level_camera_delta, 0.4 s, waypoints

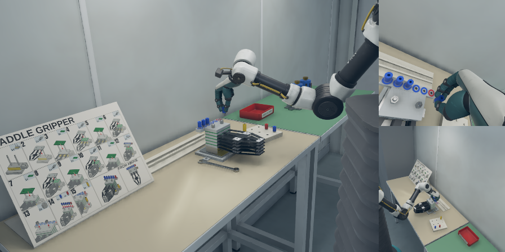R 112 378 1276, -2 100 3, -53 -3 84, 5, tips 16 37 124, 25 55 125, 7 57 125, -10 43 56, -22 41 51. Base. Camera 1394, -2 33 94, 100 7 0

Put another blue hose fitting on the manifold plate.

R446511482501483500495t502517493i497490496m499492496r500500500l500500500 B500500500
